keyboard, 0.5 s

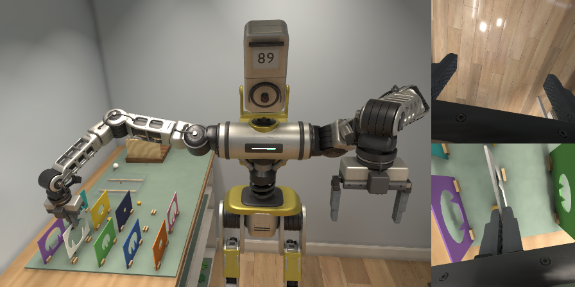R -526 722 973, 3 97 25, 99 0 -12, 2. L 285 429 570, 0 100 0, 99 0 -11, 110. Base. Camera 860, -2 41 91, 100 4 0

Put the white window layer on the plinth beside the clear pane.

R> a30 r69 w72 i2 q5 x2
